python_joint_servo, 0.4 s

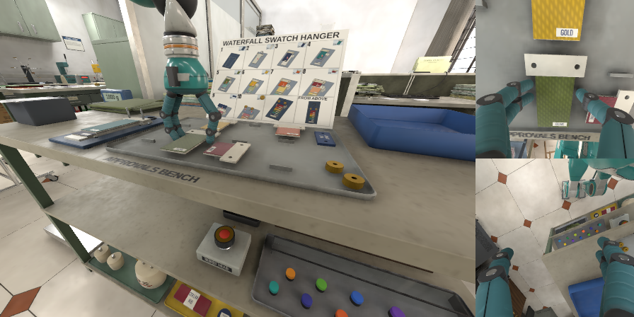R joints 116 94 -39 137 134 -107 -8, 286 -240 256, 0 -1 -100, 0 100 -1, 126, tips 0 -75 146, 12 74 147, -12 74 147. L joints 88 112 -75 135 -87 67 -22, 349 365 22, 0 -1 -100, 37 -93 0, 66, tips 0 42 145, 12 -41 147, -12 -41 147. Torso joints 366. Base. Camera 161 61 138, 66 60 -45, 67 -74 0
right.servo_j([2.029, 1.637, -0.678, 2.394, 2.342, -1.871, -0.141])
right.gripper.move(0.126)
right.move_thumb(0.000, -0.075, 0.146)
right.move_index(0.012, 0.074, 0.147)
right.move_middle(-0.012, 0.074, 0.147)
left.servo_j([1.542, 1.962, -1.308, 2.363, -1.518, 1.173, -0.384])
left.gripper.move(0.066)
left.move_thumb(0.000, 0.042, 0.145)
left.move_index(0.012, -0.041, 0.147)
left.move_middle(-0.012, -0.041, 0.147)
torso.move(0.366)
base.move(0.000, 0.000, 0.000)

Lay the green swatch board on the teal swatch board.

left.servo_j([1.539, 1.963, -1.309, 2.364, -1.524, 1.168, -0.382])
left.gripper.move(0.057)
left.move_thumb(0.000, 0.037, 0.145)
left.move_index(0.012, -0.036, 0.147)
left.move_middle(-0.012, -0.036, 0.147)
